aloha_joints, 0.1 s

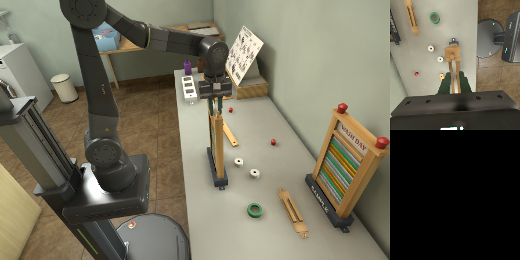R joints -17 19 91 0 70 -73, 475 63 340, -1 0 -100, -100 0 1, 20. Torso joints 532. Base. Camera 360 -632 814, 3 79 -62, 99 -11 -9
[-0.303, 0.335, 1.588, 0.007, 1.223, -1.271, 0.18, 0.532, 0.000, 0.000, 0.000]

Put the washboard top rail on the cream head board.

[-0.305, 0.309, 1.545, 0.007, 1.291, -1.268, 0.18, 0.532, 0.000, 0.000, 0.000]
